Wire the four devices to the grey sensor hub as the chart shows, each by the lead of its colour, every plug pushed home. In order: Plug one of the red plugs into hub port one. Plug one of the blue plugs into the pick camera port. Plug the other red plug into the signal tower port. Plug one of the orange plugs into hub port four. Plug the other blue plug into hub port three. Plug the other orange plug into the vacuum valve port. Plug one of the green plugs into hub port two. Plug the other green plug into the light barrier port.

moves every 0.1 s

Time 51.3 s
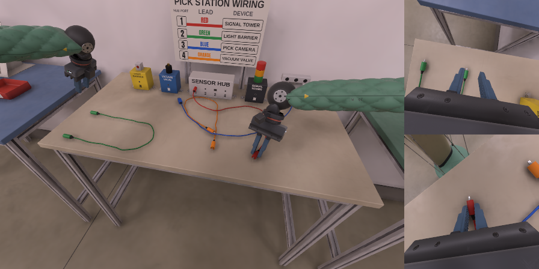C544 R546631358474590465418499558014e667549317 L372604423458590512527500596032e333531306

R501477501500485500500
R502472502500480499500
R503465504500475499500
R504463505500471500500e480483521
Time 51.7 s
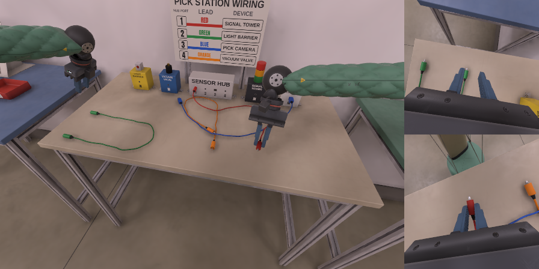C544 R547620360486590459405500531014e663545321 L372604423458590512527500596032e333531306

R505469510500465500500
R507478517500461500500
R508490523500459499500
R508497527500459499500e470497530
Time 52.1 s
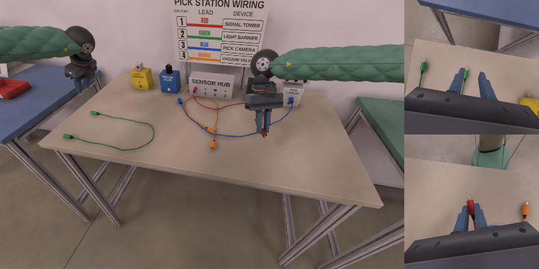C544 R550613368510590458403499475014e655541330 L372604423458590512527500596032e334531306

R508500528500459499500e470496528
R509500529500459500500e474496523
R509500530501458500500e478497519
R508500530501458500500e480499517
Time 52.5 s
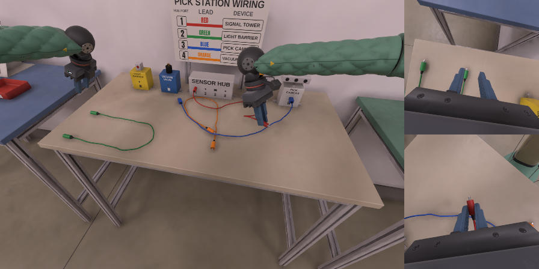C544 R553613380532590470434499425014e646538337 L372604422458590512527500596032e334531306

R507500531501458500500e483498514
R507500532501458500500e486499511
R507500533501458500500e491499507
R506500533501458500500e493497505
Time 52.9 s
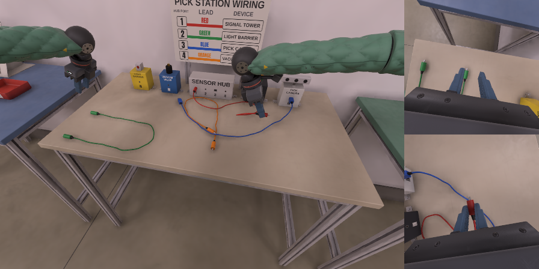C544 R556613394543590494488499401014e642537340 L372604422458590512527500596032e334531306

R504500531501459500500e497497502
R504499530501459500500e501499499
R503500530500459501500e504501497
R503500529500462501500e507502495
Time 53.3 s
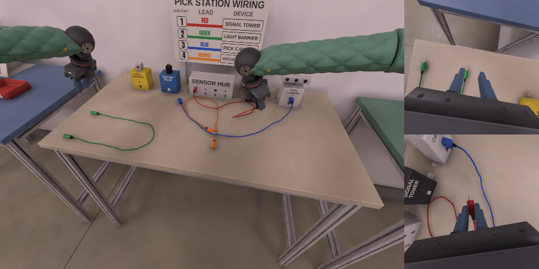C544 R557614407539590518545499410014e644535339 L372604422458590512527500596032e334531306

R502500527501464501500e508503494
R502500524501467500500
R501499521501470500500
R501499519500473501500
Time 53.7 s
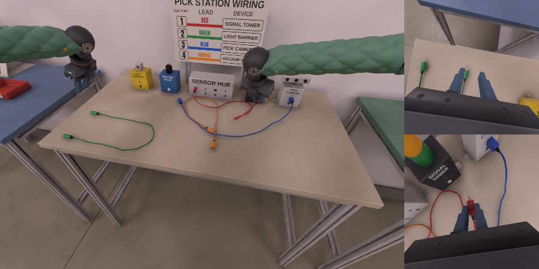C544 R557614417527590534580499440014e648535335 L372604422458590512527500596032e334531306

R501501518500476501500
R501503517501478500500
R502508518501481500500
R502512518500484501500e497506504
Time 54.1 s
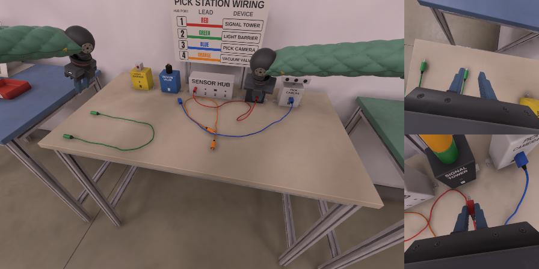C544 R557617425515590541594499466014e651538333 L372604422458590512527500596032e333531306

R503515517500487501500e495508506
R502513515501490500500
R502511510500493500500
R501506507500496500500
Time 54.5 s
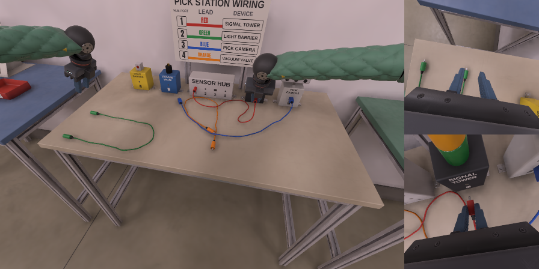C544 R558622431510590542598500479014e651540333 L372604422458590512527500596032e333531306

R501502503
hold
hold
hold
R500499499
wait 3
R502498502500498500500
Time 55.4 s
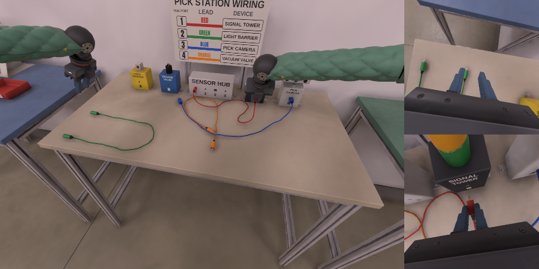C544 R558623432509590542598500479014e651541333 L372604422458590512527500596032e333531306

R503499506501497500500
R503499509
R503499510
R502498508
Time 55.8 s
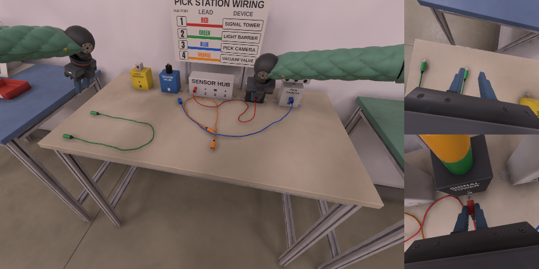C544 R559623436508590543598500482014e650541334 L372604422458590512527500596032e333531306

R501498505
R501498505
R502498505
R502498506
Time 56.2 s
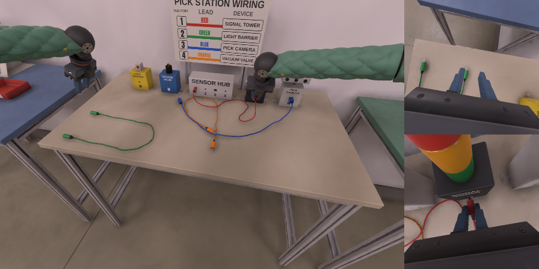C544 R560623438508590543598500481014e650541335 L372604422458590512527500596032e333531306

R501499507
R501499507
R502499508
hold
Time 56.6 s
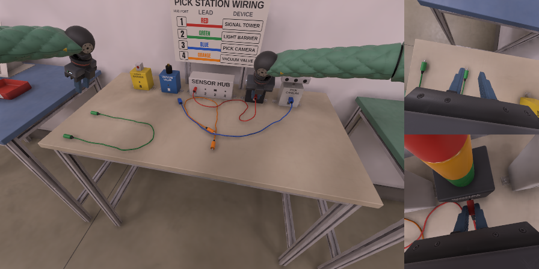C544 R560623440508590542598500482014e649542336 L372604423458590512527500596032e334531307

hold
hold
hold
R500499500
R499499498
